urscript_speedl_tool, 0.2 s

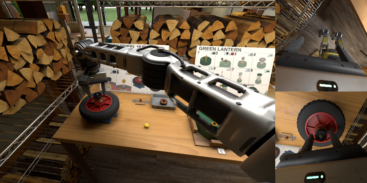R -186 347 433, 0 100 0, -96 0 -29, 52. L -293 163 21, 0 100 0, 91 0 40, 110. Base. Head -24 37. Camera 473, 0 60 80, 100 0 0

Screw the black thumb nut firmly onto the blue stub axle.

speedl(in_tool([0.000, -0.002, 0.000, 0.01, 0.00, -2.06]), a=5) # right
rq_move(134) # right
speedl(in_tool([0.000, 0.000, 0.000, 0.00, 0.00, 0.00]), a=5) # left
rq_move(0) # left
set_base([0.000, 0.000, 0.00])
set_head([0.00, 0.00])
